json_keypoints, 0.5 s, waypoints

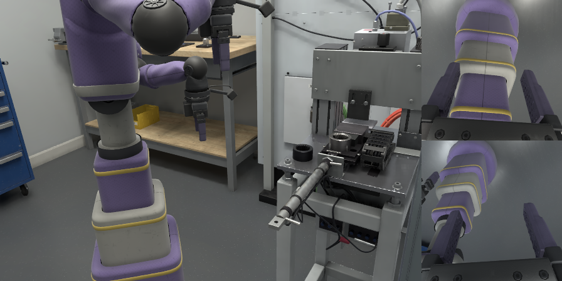R 256 -205 1073, 0 0 -100, 0 -100 0, 68. L 226 -3 845, 0 0 -100, 0 -100 0, 68. Camera 113 -941 1210, 14 91 -38, 98 -18 -6
{"right": {"points": [256.3, -204.8, 1192.8, 256.2, -160.8, 1072.8, 256.3, -248.8, 1072.8]}, "left": {"points": [226.9, -3.3, 965.5, 226.6, -46.9, 845.3, 226.4, 41.1, 845.7]}}

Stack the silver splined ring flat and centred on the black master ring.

{"right": {"points": [256.3, -205.4, 1191.5, 256.2, -161.4, 1071.5, 256.2, -249.4, 1071.5]}, "left": {"points": [226.3, -2.4, 854.2, 226.1, -46.2, 734.1, 226.0, 41.8, 734.3]}}
